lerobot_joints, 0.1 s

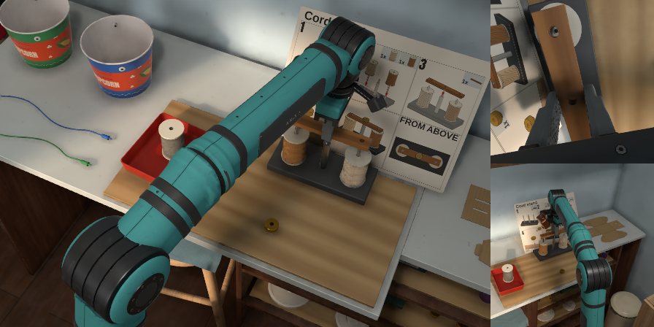R joints -6 11 80 0 89 -105, 773 69 161, 0 0 -100, -94 -35 0, 27. Camera 73 -390 1123, 42 43 -80, 72 -70 1
{"j1.pos": -5.5, "j2.pos": 11.5, "j3.pos": 79.6, "j4.pos": 0.1, "j5.pos": 88.7, "j6.pos": -105.1, "grip.pos": 25}

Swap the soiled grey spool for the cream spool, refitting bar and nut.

{"j1.pos": -5.5, "j2.pos": 11.5, "j3.pos": 80.1, "j4.pos": 0.1, "j5.pos": 88.2, "j6.pos": -105.1, "grip.pos": 0}
